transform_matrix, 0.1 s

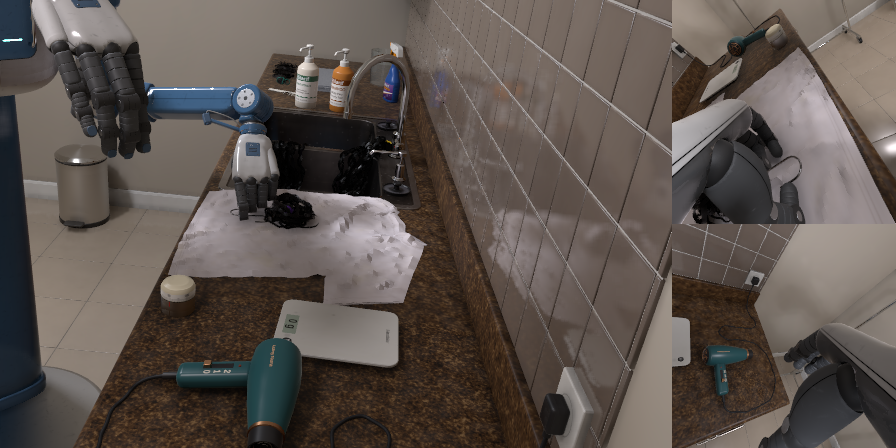R 674 -22 411, 0 0 -100, 100 0 0, 136, tips 21 -15 175, 30 148 177, 6 149 178, -18 150 173, -40 147 146. L 316 500 -2, 1 0 -100, -82 57 -1, 25, tips 24 -34 154, 24 -99 156, 9 -62 105, -14 -57 94, -30 -55 85. Camera 1529 -447 721, -62 66 -43, 69 72 10
right matrix: -0.001 1.000 -0.001 0.674 1.000 0.001 -0.002 -0.022 -0.002 -0.001 -1.000 0.411; gripper: 0.136; thumb: 0.021 -0.015 0.175; index: 0.030 0.148 0.177; middle: 0.006 0.149 0.178; ring: -0.018 0.150 0.173; little: -0.040 0.147 0.146
left matrix: -0.568 -0.823 0.008 0.316 -0.823 0.568 -0.002 0.500 -0.003 -0.008 -1.000 -0.002; gripper: 0.025; thumb: 0.024 -0.034 0.154; index: 0.024 -0.099 0.156; middle: 0.009 -0.062 0.105; ring: -0.014 -0.057 0.094; little: -0.030 -0.055 0.085

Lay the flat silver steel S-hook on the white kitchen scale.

right matrix: -0.001 1.000 -0.001 0.674 1.000 0.001 -0.001 -0.022 -0.001 -0.001 -1.000 0.410
left matrix: -0.568 -0.823 0.006 0.315 -0.823 0.568 0.000 0.500 -0.004 -0.005 -1.000 -0.006; gripper: 0.026; thumb: 0.024 -0.034 0.155; index: 0.024 -0.099 0.157
